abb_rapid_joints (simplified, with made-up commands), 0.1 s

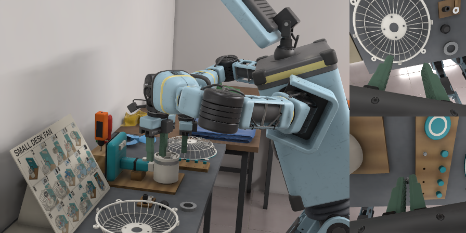R joints 111 44 -106 115 -97 75 -119, 431 -193 93, 1 0 -100, 19 -98 0, 8. L joints 130 60 -103 116 99 -89 29, 433 292 232, 0 0 -100, -43 -90 0, 48. Torso joints 451. Base. Camera 125 1689 734, 18 -95 -26, -98 -19 5
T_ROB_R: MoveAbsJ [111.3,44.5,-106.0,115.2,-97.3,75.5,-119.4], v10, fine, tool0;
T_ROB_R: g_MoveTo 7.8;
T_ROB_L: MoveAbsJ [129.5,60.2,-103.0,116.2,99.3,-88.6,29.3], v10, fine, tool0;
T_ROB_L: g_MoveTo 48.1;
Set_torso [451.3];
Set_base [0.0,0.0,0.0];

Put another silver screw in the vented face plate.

T_ROB_R: MoveAbsJ [114.8,38.9,-104.7,113.7,-93.0,77.3,-126.2], v300, fine, tool0;
T_ROB_R: g_MoveTo 0.4;
T_ROB_L: MoveAbsJ [129.6,60.3,-103.0,116.3,99.4,-88.6,29.3], v10, fine, tool0;
Set_base [-0.2,0.0,0.0];
